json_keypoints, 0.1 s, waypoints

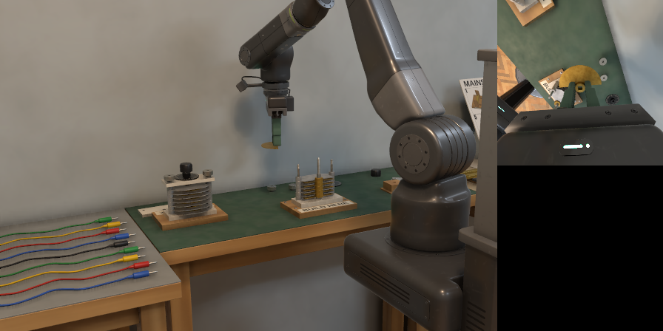R 582 71 163, 0 0 -100, 93 -37 0, 18. Base. Camera -826 749 494, 89 -38 -25, -40 -92 -3
{"arm": {"points": [581.2, 71.2, 283.2, 564.0, 78.1, 163.1, 599.4, 63.9, 163.3]}, "base": [0.0, 0.0, 0.000]}

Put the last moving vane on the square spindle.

{"arm": {"points": [526.0, 41.5, 285.6, 519.7, 49.8, 165.7, 531.1, 33.3, 165.6]}, "base": [0.6, -0.4, 0.001]}
